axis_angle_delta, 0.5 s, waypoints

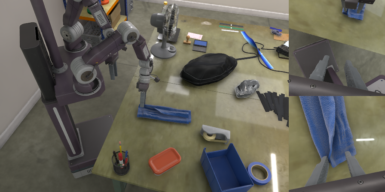R 359 -233 47, -22 -39 -89, -47 -76 45, 42. L 232 -74 183, -6 -31 -95, -52 -81 29, 40. Camera 37 -1101 1137, 24 63 -74, 94 -35 1

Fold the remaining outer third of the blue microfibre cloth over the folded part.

right position: 2.8 -1.3 3.3; rotation: 0.30 0.09 0.95 14.5
left position: 0.0 0.0 0.0
